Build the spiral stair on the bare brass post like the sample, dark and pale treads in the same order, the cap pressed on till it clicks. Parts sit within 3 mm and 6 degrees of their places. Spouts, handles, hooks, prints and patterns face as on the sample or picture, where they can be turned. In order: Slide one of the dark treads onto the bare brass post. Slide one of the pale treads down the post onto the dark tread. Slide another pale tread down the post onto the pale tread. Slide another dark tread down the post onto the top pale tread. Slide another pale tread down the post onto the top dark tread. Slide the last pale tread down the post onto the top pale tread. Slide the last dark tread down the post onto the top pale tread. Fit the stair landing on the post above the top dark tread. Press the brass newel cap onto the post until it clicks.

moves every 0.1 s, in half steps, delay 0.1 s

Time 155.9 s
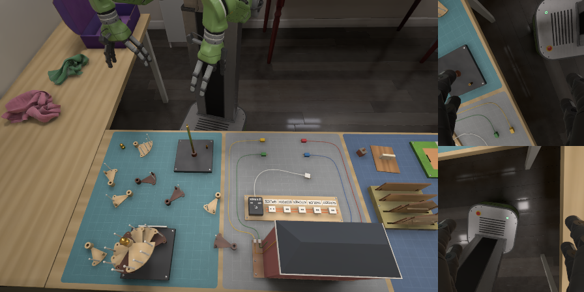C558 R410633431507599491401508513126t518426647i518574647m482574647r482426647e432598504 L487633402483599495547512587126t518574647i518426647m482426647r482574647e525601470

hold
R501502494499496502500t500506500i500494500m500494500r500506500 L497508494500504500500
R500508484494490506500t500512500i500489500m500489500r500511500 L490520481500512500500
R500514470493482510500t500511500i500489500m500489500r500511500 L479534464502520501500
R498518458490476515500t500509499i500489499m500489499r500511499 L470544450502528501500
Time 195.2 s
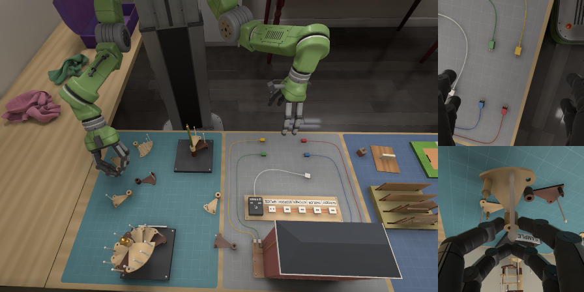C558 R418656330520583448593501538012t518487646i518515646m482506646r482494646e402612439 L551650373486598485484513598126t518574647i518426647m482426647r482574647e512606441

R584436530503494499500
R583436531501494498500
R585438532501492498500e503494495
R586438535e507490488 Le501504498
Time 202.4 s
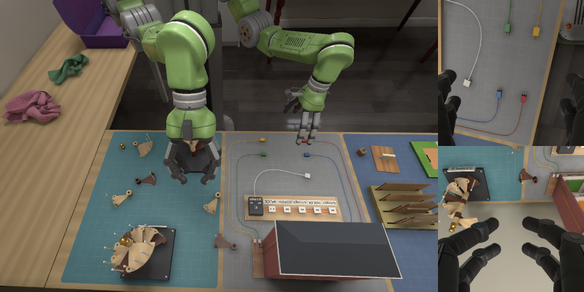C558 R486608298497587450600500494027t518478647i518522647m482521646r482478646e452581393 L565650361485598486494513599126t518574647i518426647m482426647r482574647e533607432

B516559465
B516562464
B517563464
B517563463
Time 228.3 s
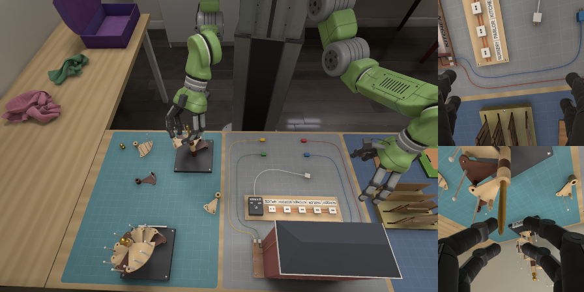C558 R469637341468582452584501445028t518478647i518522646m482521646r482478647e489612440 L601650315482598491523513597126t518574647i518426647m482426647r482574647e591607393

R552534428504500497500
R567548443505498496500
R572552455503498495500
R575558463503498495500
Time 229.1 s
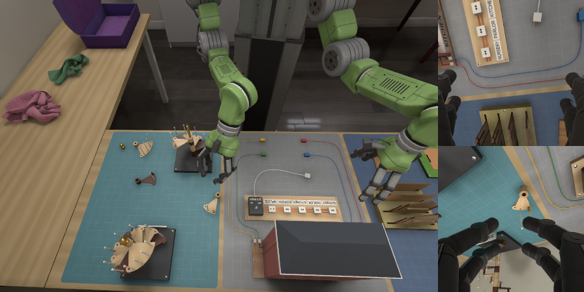C558 R494657319471586457584501445028t518478647i518522646m482521646r482478647e493614420 L601650315482598491523513597126t518574647i518426647m482426647r482574647e591607393

R510536490
R503518495
R500506500
hold
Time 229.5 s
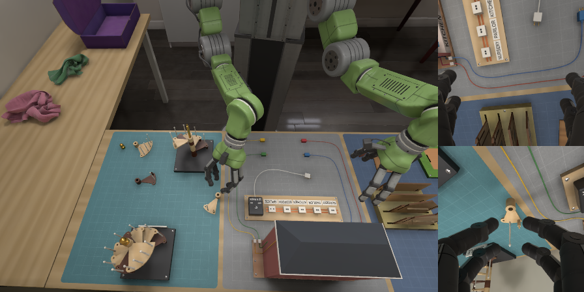C558 R496664317473586458584500446028t518478647i518522646m482521646r482478647e494615418 L601650315482598491523513597126t518574647i518426647m482426647r482574647e591607393

hold
R489534487
R479568472501500498500
R477574471
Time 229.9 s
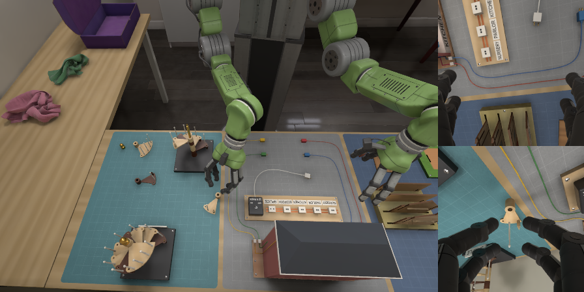C558 R495668315473587458584500446028t518478647i518522646m482521646r482478647e494616416 L601650315482598491523513597126t518574647i518426647m482426647r482574647e591607393

R482554479
R490528490
hold
hold
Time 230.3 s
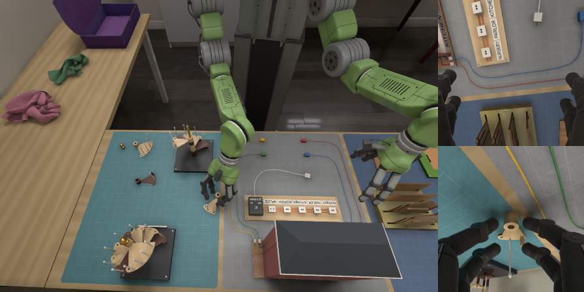C558 R492678311473587458584500446028t518478647i518522646m482521646r482478647e494617413 L601650315482598491523513597126t518574647i518426647m482426647r482574647e591607393

hold
R499500502t500503500i500498500m500498500r500503500
Rt500505500i500495500m500496500r500505500
Rt500505500r500505500
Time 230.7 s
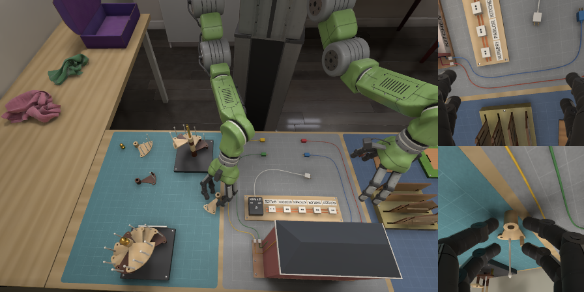C558 R492678311473587458584500446026t518480647i518521646m482521646r482479647e494617413 L601650315482598491523513597126t518574647i518426647m482426647r482574647e591607393

Rt500505500i500495500m500496501r500505500
Rt500505500i500495500m500496501r500505500
Rt500505500i500495500m500496500r500505500
Rt501500500i500499500m500494500r500505500
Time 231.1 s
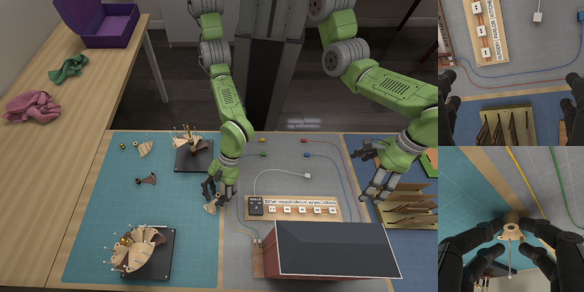C558 R492678311473587458584500446015t518485647i518516647m482516647r482485647e494617413 L601650315482598491523513597126t518574647i518426647m482426647r482574647e591607393

Rt500499500i500500499m500494500r500505500
Rm500495500r500505500
Rm500494500r500505500
Rm500494500r500506500
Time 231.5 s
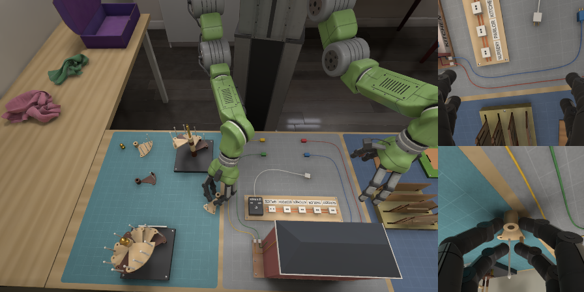C558 R492678311473587458584500446016t518484647i518516646m482510647r482491647e494617413 L601650315482598491523513597126t518574647i518426647m482426647r482574647e591607393

Rt500501499m500497499r500502499
Rt500506498i500494498m500495497r500505497
Rt500509497i500489497m500490495r500510495
Rt500511496i500486495m500487493r500513493
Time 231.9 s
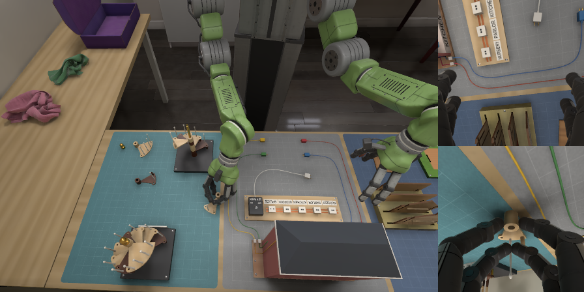C558 R492678311473587458584500446014t518486646i518516646m482507646r482494646e494617413 L601650315482598491523513597126t518574647i518426647m482426647r482574647e591607393

Rm500488494r500513494
Rt500509497
hold
hold
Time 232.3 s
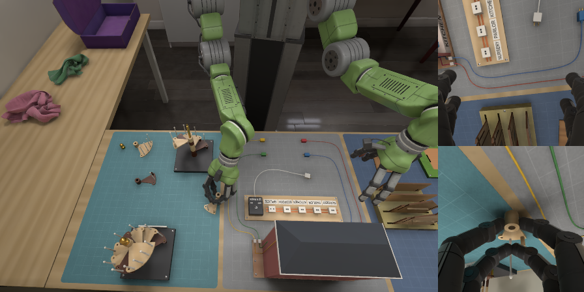C558 R492678311473587458584500446012t518487646i518515646m482506646r482495646e494617413 L601650315482598491523513597126t518574647i518426647m482426647r482574647e591607393

R499472506500502500500
R495444513500504500500
R490420527498506499500
R483410543497506501500
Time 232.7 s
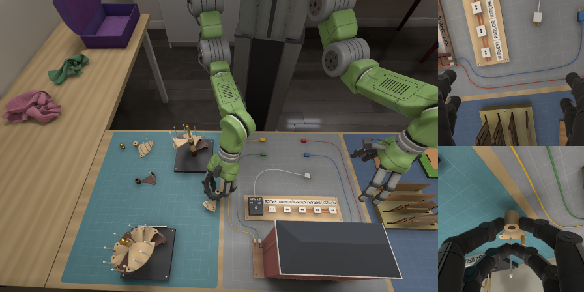C558 R491669314472587458583500444012t518487647i518515646m482506646r482495646e493615416 L601650315482598491523513597126t518574647i518426647m482426647r482574647e591607393

R479406552499508502500
R474408556500508500500
R470410559500508500500
R468412562499508502500
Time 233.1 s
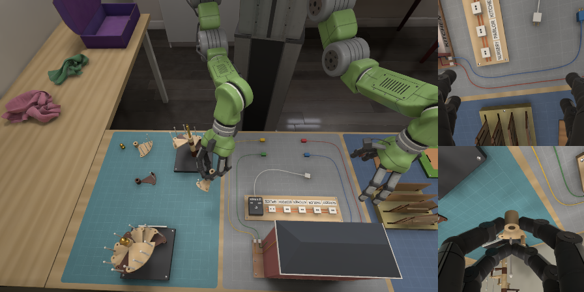C558 R487650325471586459580499440012t518487647i518515646m482506646r482495646e491612425 L601650315482598491523513597126t518574647i518426647m482426647r482574647e591607393

R466414563499510502500
R464418567500510500500e492484539
R459424571500508500500e494488540
R455432574501508503500
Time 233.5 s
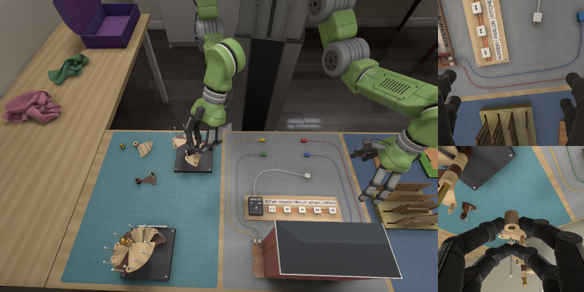C558 R479633338468586459577498436012t518487647i518515646m482506646r482495646e489609434 L601650315482598491523513597126t518574647i518426647m482426647r482574647e591607393

R452450572501508503500
R454468564
R464486549500504500500
R476498532500504500500
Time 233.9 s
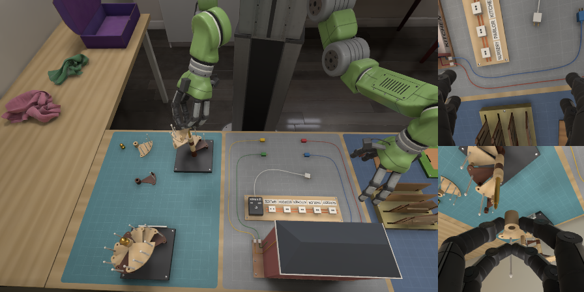C558 R471625351466585460574498433012t518487647i518515646m482506646r482495646e489607444 L601650315482598491523513597126t518574647i518426647m482426647r482574647e591607392

R488502518
hold
R499500502
hold
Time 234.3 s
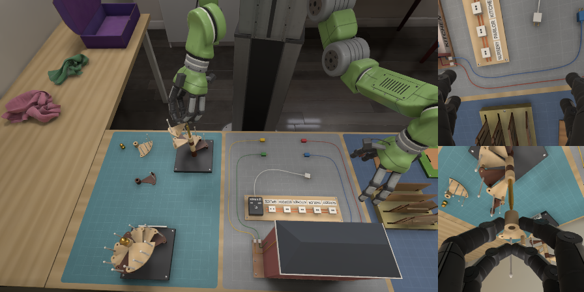C558 R469626353466585461574499432012t518487647i518515646m482506646r482495646e489607446 L601650315482598491523513597126t518574647i518426647m482426647r482574647e591607392

hold
hold
R499500502
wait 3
R499506502501500503500
R501512503
